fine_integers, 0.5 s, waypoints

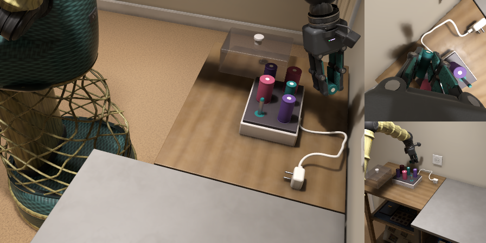R 883 -259 149, 29 -11 -95, -87 -45 -21, 23. Camera 685 -1052 700, -13 72 -68, 98 20 2
88320,-25948,14908,-25776,16163,-4768,2341

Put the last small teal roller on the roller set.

83950,-27091,17195,-26040,10408,-10499,1554
